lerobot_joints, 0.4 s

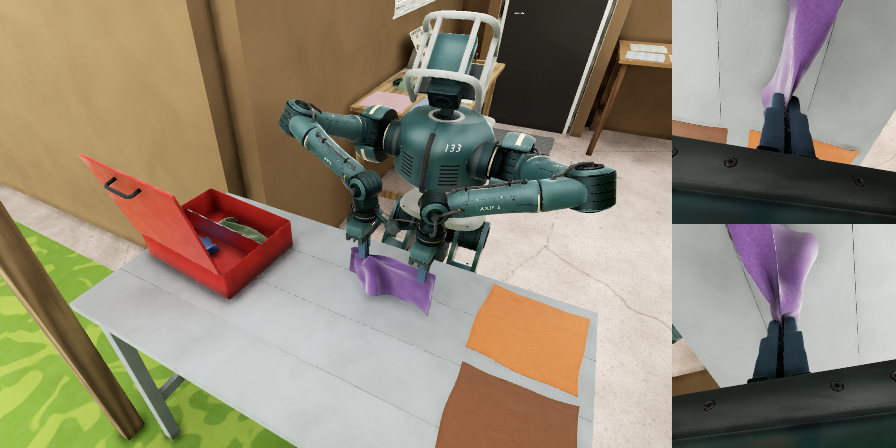R joints 116 20 -111 101 112 -75 -17, 423 -43 140, 0 0 -100, 100 1 0, 3. L joints 117 35 -114 109 109 -76 -22, 421 125 138, 0 -1 -100, -100 -2 0, 2. Torso joints 360. Base. Camera 1115 339 833, -66 -45 -60, -55 84 -2
{"right_j1.pos": 116.1, "right_j2.pos": 19.8, "right_j3.pos": -111.3, "right_j4.pos": 100.8, "right_j5.pos": 112.5, "right_j6.pos": -74.8, "right_j7.pos": -17.4, "right_grip.pos": 2, "left_j1.pos": 117.3, "left_j2.pos": 34.6, "left_j3.pos": -113.5, "left_j4.pos": 108.8, "left_j5.pos": 109.4, "left_j6.pos": -76.0, "left_j7.pos": -21.9, "left_grip.pos": 2, "t1.pos": 359.5, "forward.pos": 0.0, "left.pos": 0.0, "turn_left.pos": 0.0}

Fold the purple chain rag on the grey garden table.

{"right_j1.pos": 111.4, "right_j2.pos": 17.1, "right_j3.pos": -111.3, "right_j4.pos": 88.7, "right_j5.pos": 111.2, "right_j6.pos": -76.7, "right_j7.pos": -25.5, "right_grip.pos": 1, "left_j1.pos": 112.6, "left_j2.pos": 31.1, "left_j3.pos": -113.0, "left_j4.pos": 96.5, "left_j5.pos": 108.5, "left_j6.pos": -77.1, "left_j7.pos": -29.6, "left_grip.pos": 1, "t1.pos": 359.5, "forward.pos": 0.0, "left.pos": -0.2, "turn_left.pos": 0.0}
